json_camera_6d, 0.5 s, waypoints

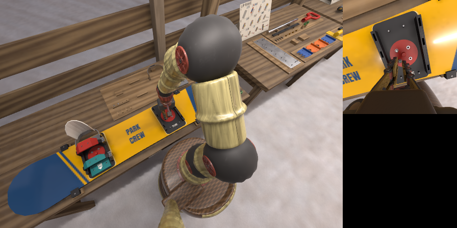R -30 9 893, 0 47 88, 96 -25 14, 13. Base. Camera 867, 0 -48 -88
{"arm": {"position": [-0.030, 0.009, 0.893], "rotation": [-0.286, -0.846, 0.449, 0.958, -0.251, 0.138], "gripper": 0.013}, "base": [0.000, 0.000, 0.000]}

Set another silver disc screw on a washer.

{"arm": {"position": [-0.125, -0.028, 0.898], "rotation": [-0.350, -0.827, 0.440, 0.937, -0.306, 0.171], "gripper": 0.022}, "base": [0.000, 0.000, 0.000]}
